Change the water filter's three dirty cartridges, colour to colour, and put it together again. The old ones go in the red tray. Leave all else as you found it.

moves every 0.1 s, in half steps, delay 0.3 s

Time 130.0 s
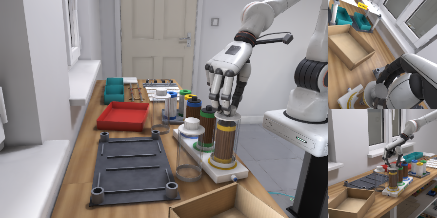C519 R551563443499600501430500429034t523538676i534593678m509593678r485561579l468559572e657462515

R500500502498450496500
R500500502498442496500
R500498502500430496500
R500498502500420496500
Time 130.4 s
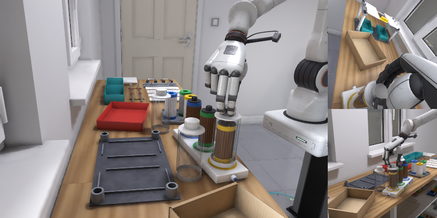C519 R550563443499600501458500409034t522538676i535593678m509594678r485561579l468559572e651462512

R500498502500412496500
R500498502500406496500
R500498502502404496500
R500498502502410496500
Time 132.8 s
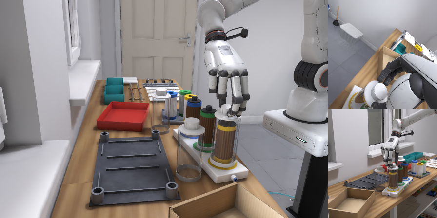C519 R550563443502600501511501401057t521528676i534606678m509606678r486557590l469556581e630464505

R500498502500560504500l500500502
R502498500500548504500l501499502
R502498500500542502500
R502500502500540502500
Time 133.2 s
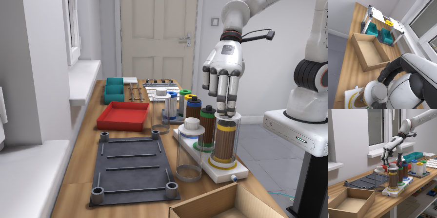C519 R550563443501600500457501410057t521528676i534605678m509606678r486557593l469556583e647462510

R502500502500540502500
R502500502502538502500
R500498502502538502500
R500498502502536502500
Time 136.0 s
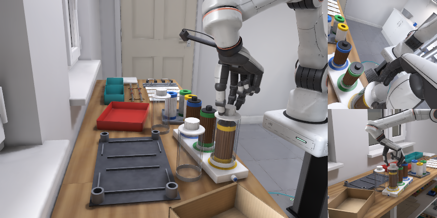C519 R550562443499600501567500574056t521528676i534605678m509606678r486557594l470555585e611478479

hold
Rt500503500i500496500m500497500
R502500502t500508500i500491500m500491500
Rt500511500i500488500m500488500
R502498502500498500500t500510500i500489500m500488500
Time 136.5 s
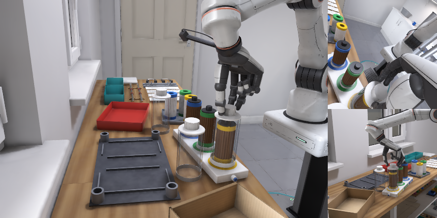C519 R550562443500600500567500574056t521528676i534605678m509606678r486557594l470555585e611479479

Rt500508500i500495500m499500500
R500498502498498500500t501509498i499495498m499495498r500500499l500500499
R500500502498490500500t502527491i498486495m499487494r500500496l500500497
R502498504500468500500t504540484i497478492m499479491l501500496
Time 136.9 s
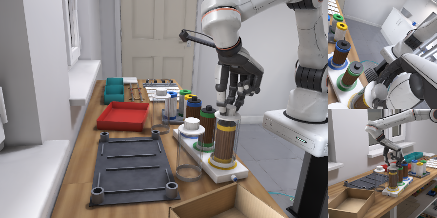C519 R550562443500600500567500575038t521536677i534595679m509596678r486557594l470555585e611479479

R502498504500442500500t504538486i497480493m500481492r500500496l501501496
R502496504500422500500t504541485i497478493m500479492r500500496l501501496
R502496504500410500500t504545482i496476492m499477491r500501496l501501496
R502496504500404502500m499477491r500501496l501501497
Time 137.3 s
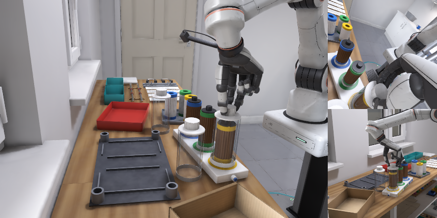C519 R550563442500600500558500582035t522538676i534594678m508595677r486557591l470555582e612478479

R500496504500404502500r500501496l500501497
R500496504500404502500r500501496l500501497
R501498506500404502500
R501498506500404502500t504545482i497477493m500478491r499501497l500501497
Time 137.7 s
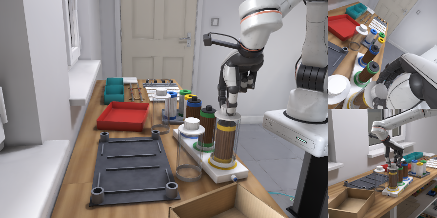C519 R551563442501600499496501600034t522538676i534593677m508594677r486558586l470557577e624471483

R499498506500406502500
R499498506500406500500t504543483i496478493m499479491r499502498l500501498
R498500504498408500500t503542484i496479493m499480492
R500500504498418502500t503541486i496480494m499481493r500502499
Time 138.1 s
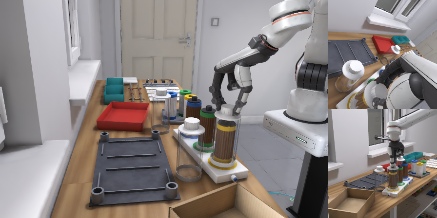C519 R551562442501600500430501572034t522538676i534593677m509594677r486559582l469558574e639464497

R501500506498428502500t503540486
R501500506498438500500i497480494m500482493
R499500506498450500500t502539487i497480494
R498502504498458500500t502538487i497481494
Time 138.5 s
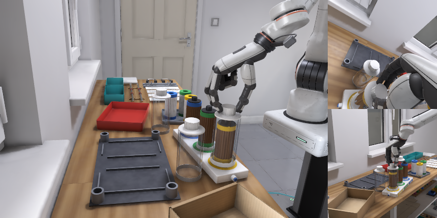C519 R551562442501600501401501512034t522538676i534593678m509593677r485560580l469559572e651462512

R500502504498460498500
R500502504498462498500t502537487m499483493
R500502504498464498500t502539486m499482493
R500500504498464498500t502541485i497480493m499481492
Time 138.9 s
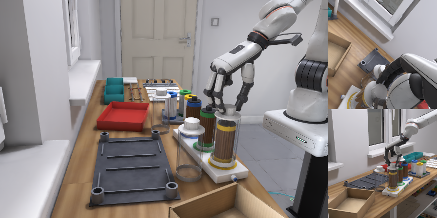C519 R551562442500600501404500472034t522537676i534593678m509593677r486561579l469559572e657462516

R500500504498464498500t502542484i497479493m500480492
R500500504500462498500t503543484i496478493
R500500502500462498500
R500500502498462498500
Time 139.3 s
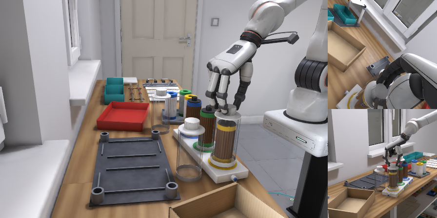C519 R551562442500600501416500446034t522538676i534593678m508594677r486561579l469559572e658462516

R500500502498458498500
R500500502498454498500t503542484i497479493
R498500502498452498500
R498498502498448498500
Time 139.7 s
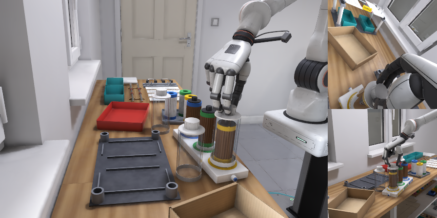C519 R551562443499600501435500424034t522538676i534593678m509594677r486561579l469559572e656462514

R500498502500438498500
R500498502500430496500t502541485m499481492
R500498500500420496500
R498498502500410496500
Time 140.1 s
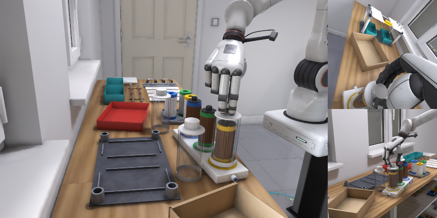C519 R550562443498600501466500406034t522538676i535593678m509594678r486561579l469559572e648462511

R498498502500406496500
R498496500500404496500t503539486i496480494
R498496500502414496500
R498496500502428496500
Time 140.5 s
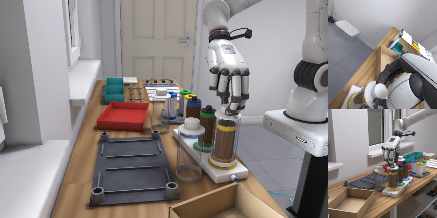C519 R550562443498600500525501403034t521538676i535593678m509594678r486561579l469559572e631464505

R500496500502454498500
hold
R500496500502498498500
hold
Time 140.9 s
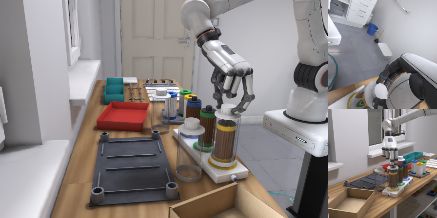C519 R550562443499600499578501438034t522538676i534593678m509594678r486561579l469559572e615471497

Rt502536488i497481494m499483493
Rt500517496i499491498m500492497
R500492502500502500500t500499500i500501500m501500500
Rt500499500m500501500
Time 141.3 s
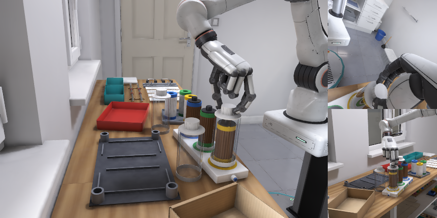C519 R550562443500600500583500444034t522538676i534593678m508594678r486561579l469559572e613472496

R500494502500502500500t500499500i499501500m500501500
R502494502500504500500t500498500i499501500m500501500
Rt500497500i500503500m500503500
R502496502500522500500t500491500i500510499m500510499r500500504l501498505
R500500502500548500500t500493500m500508499r500498505l500498504
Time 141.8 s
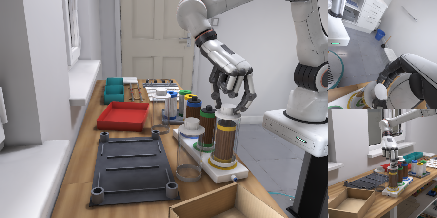C519 R550562443500600500582500443039t522536676i534596678m509596678r486561579l469559572e613472496

R502498502498574500500i500506500m500505500r500497510l501498508
R502498502498594502500i500501500r500499506l501499504
R504498504498598502500r500500505
R502498504498596502500r500500503l500500502
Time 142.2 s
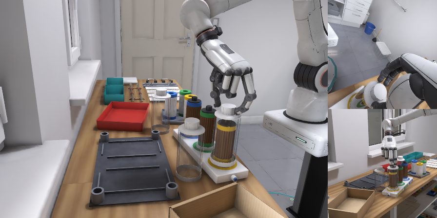C519 R550562443500600501566501424056t521528676i534605678m509605677r486559584l469557576e616470498

R502498502498588504500t500501500r500500503
R504498502498576504500r500500502l500500502
R504498502498568504500r500499502l501500502
R502498502500564502500l501500502
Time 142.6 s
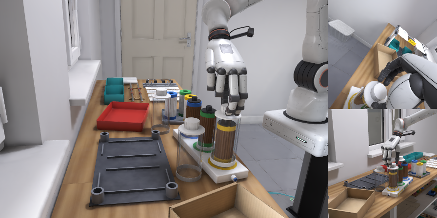C519 R550561443501600501500501400057t522527676i534605678m509606678r486558591l469556581e634463506

R502498500500552502500l501500502
R500498500500544504500l500499502
R500500502500540502500
R502498502500540502500
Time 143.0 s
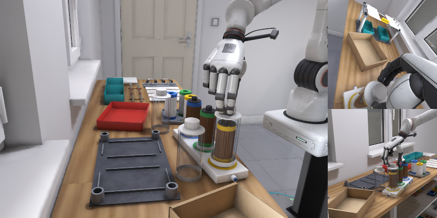C519 R550561443501600501452501413056t522528676i534605678m509606678r486557593l470556583e650462511

R502500502502540502500
R502498500502538502500
R500500500502538502500
R500500502500538502500
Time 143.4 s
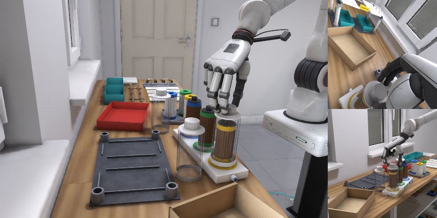C519 R550561443501600500427501431056t522528676i534605678m509606678r486557594l469555585e656462514

R500500502500536502500
R500498502502538502500
R500498502502542500500
R500498500502546500500
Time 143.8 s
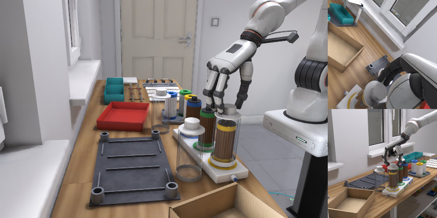C519 R551561443500600500411500455056t522528676i534605678m509606678r486557594l469555585e658462517

R500500500502552500500
R498500502502554502500
R498500502502566502500
R500500502502584500500
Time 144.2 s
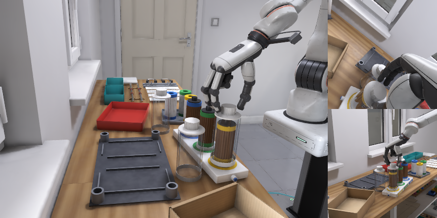C519 R551561443501600500401501486056t522528676i534605678m509606678r486557594l469555585e657462517

R500500500502596498500
R500500500504602498500
R502502500504604498500
R504502500502606498500
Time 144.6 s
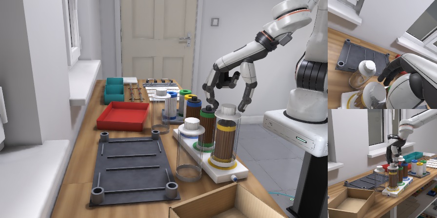C519 R550561443500600499409500541056t522528676i534605678m509606678r486557594l469555585e649462510

R502502500502604496500
R502502502502604496500
R502504502502604496500
R502504502500604496500
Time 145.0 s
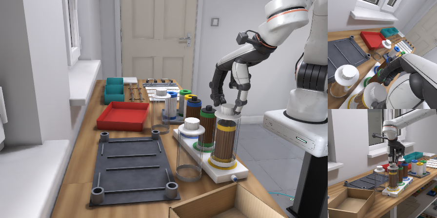C519 R550561443499600499464500593056t522528676i534605678m509606678r486557594l469555585e634466492

R502502500498596496500
R502500500498582496500
R502500502498556496500
R502500502500526498500
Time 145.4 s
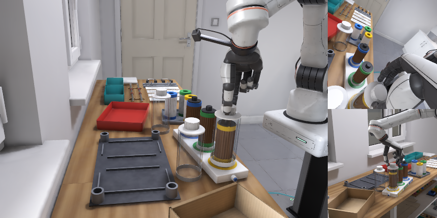C519 R550561443499600500539500592056t522528676i534605678m509606678r486557594l469555585e618474480

hold
hold
hold
hold
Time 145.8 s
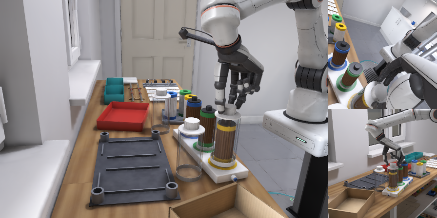C519 R550561442500600500568500573056t522528676i534605678m509606678r486557594l469555585e611479479

R502502504t500502500i500498500m500497500
Rt500507500i500492500m500492500
R502500504498498500500t500511500i500489500m500488500
Rt500510500i500489500m500488500
R502498504500498500500t500508500i500496500m500495500
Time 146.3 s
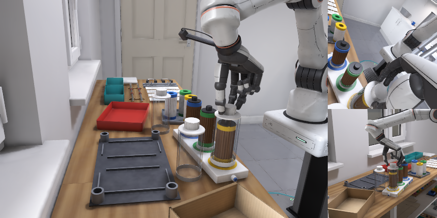C519 R551562443500600500568500574054t522529676i534604678m509604678r486557594l469555585e611479479

R500498502500494500500t500506498i499498499m500496498l501500499
R500500502500472500500t502524493i498489497m500488495r500500497l501501497
R500500504500448500500t504540485i497480494m499479491r500500496l501501496
R502498504500424500500t504545482i497477493m499477490r500500496l501501496
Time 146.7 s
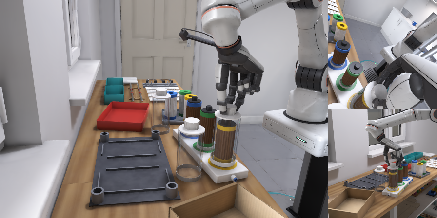C519 R551562443500600500566500575037t522536677i534595678m509595679r486557594l469555585e611478479

R502498504500410500500t504546482i497477493m499476490r500500496l501501496
R502498504500404502500r500500496l501501497
R501498506500404502500r500501496l500501497
R501498506500404502500r500501496l500501497
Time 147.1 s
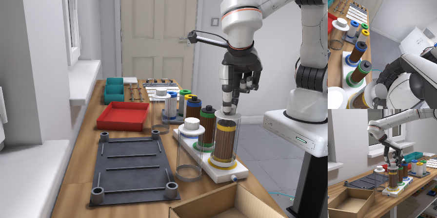C519 R551562442501600499528500596034t522538676i534593677m509593678r486557589l470556580e617475480

R501498506500404500500t504543483i497480493m499479491r500501496l500501497
R501498506500404500500t504541485i497481494m499480492r499501496l500501497
R501500506500404502500t503539486i497482494m499481492l500501497
R501500506498406502500t503538487i497483495m500482493r499502498
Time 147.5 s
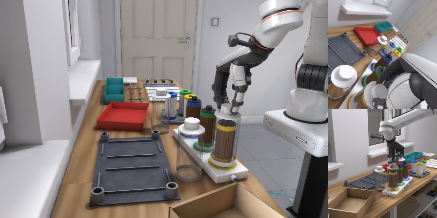C519 R551562442501600500457501590034t522538676i534593678m509593678r486558584l470558576e631467489

R501500506498406500500t503537487r500502498
R501500506498414500500
R501500506498424502500t502536488i498484495m499483493r500502499
R501502506498434502500
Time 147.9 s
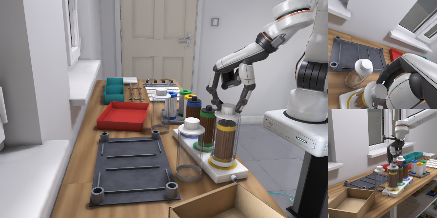C519 R551562442502600501408501538034t522538676i534593678m509593678r486559580l469559573e645462505

R501502506498448500500
R501502506498458500500
R500502504498460498500t501537488i497482495m499482493
R500502504498460498500t502539486i497481494m499481492
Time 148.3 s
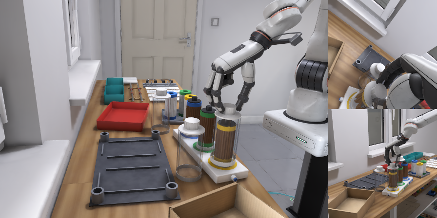C519 R551561442500600501401501484034t523538676i535593678m509593678r486561580l469559572e655462515

R500502504498462498500t502540486m499480492
R501502506498462500500
R500502504498464498500
R500502504500464498500
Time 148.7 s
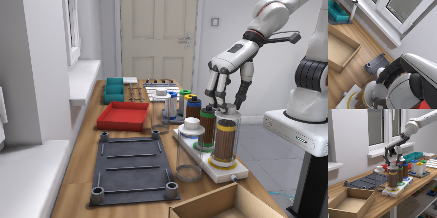C519 R551561442500600501411500455034t522538676i535593678m509593678r486561580l469559572e658462517

R500502504500462498500
R500500504498460498500
R500500504498456498500t502538486m500481492
R500500502498454498500
